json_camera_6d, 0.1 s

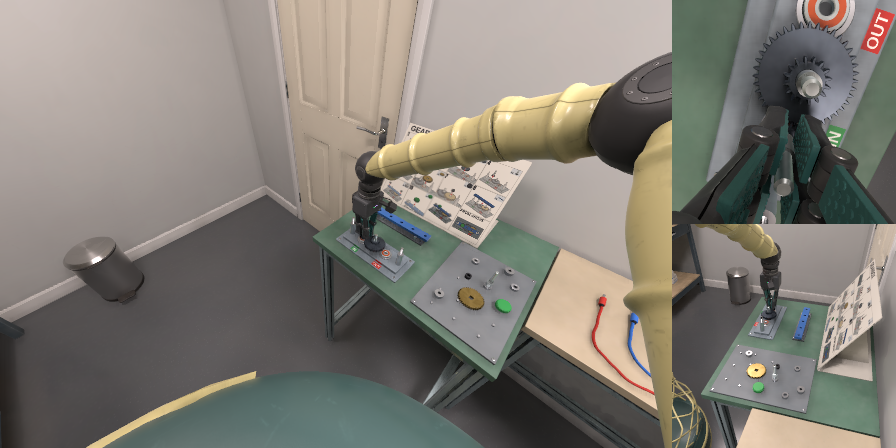R 93 20 825, 0 72 69, -70 49 -51, 8. Camera 640, 0 -73 -69
{"arm": {"position": [0.093, 0.020, 0.825], "rotation": [0.713, 0.489, -0.502, -0.701, 0.494, -0.515], "gripper": 0.008}}

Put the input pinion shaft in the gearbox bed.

{"arm": {"position": [0.093, 0.020, 0.826], "rotation": [0.713, 0.489, -0.502, -0.701, 0.495, -0.514], "gripper": 0.032}}
